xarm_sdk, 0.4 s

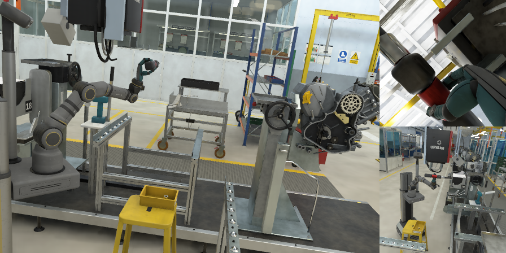R 615 42 1397, 61 -59 53, -38 36 85, 34, tips 13 12 104, 17 58 105, 4 58 105. Camera -367 -1434 1510, 64 73 -24, 76 -64 12
arm.set_servo_cartesian([614.9, 42.5, 1396.9, 58.1, -0.1, 46.2])
arm.set_gripper_position(354)
arm.move_thumb(12.5, 11.8, 104.5)
arm.move_index(16.9, 57.7, 104.7)
arm.move_middle(4.1, 58.3, 104.9)

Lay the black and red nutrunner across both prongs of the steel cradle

arm.set_servo_cartesian([616.3, 42.1, 1457.3, 58.1, -0.1, 45.3])
arm.set_gripper_position(199)
arm.move_thumb(16.0, 50.8, 90.6)
arm.move_index(16.4, 38.3, 98.0)
arm.move_middle(4.3, 49.7, 102.1)
